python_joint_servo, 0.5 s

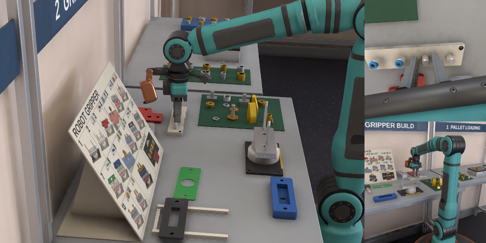R joints 13 -5 113 0 72 -13, 576 -116 31, 0 0 -100, 0 100 0, 26. Camera 729 1506 798, -9 -90 -43, -100 9 3
arm.servo_j([0.222, -0.091, 1.977, 0.000, 1.256, -0.221])
arm.gripper.move(0.026)

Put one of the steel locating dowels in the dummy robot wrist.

arm.servo_j([0.223, -0.093, 1.979, 0.004, 1.249, -0.224])
arm.gripper.move(0.000)
